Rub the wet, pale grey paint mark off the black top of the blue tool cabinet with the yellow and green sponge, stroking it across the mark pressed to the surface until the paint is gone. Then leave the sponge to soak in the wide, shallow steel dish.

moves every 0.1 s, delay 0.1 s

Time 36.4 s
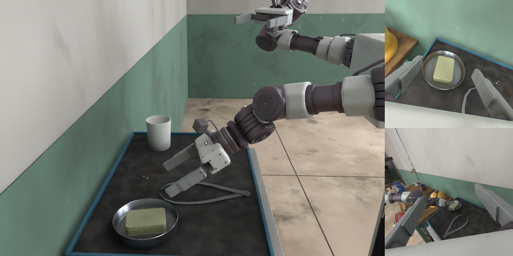C522 R543521502433507426426497567104e582544607 L484600414417554490488500599104e589538382

hold
hold
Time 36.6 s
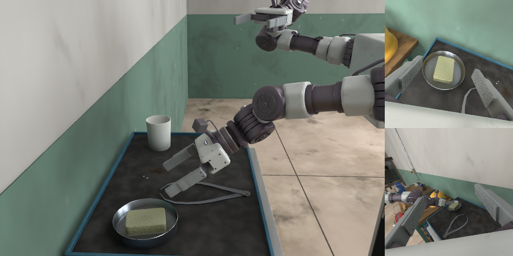C522 R542521502433507426426497567104e582544607 L484600414417554490488500599104e589538382

hold
hold
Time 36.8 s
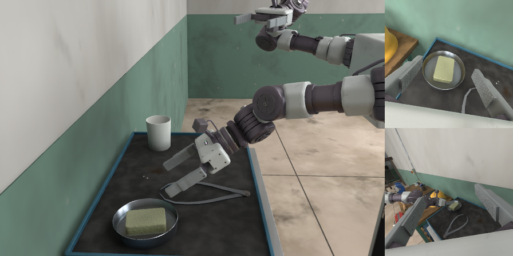C522 R543521502433507426426497567104e582544607 L484600414417554490488500599104e589538382

hold
hold
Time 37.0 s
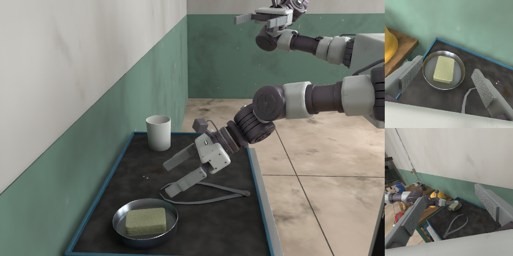C522 R543521502433507426426497567104e582544607 L484600414417554490488500599104e589538382

hold
hold
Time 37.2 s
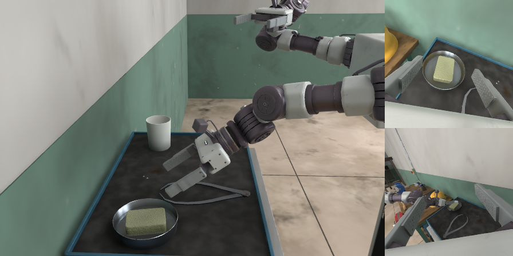C522 R543521502433507426426497567104e582544607 L484600414417554490488500599104e589538382

hold
hold
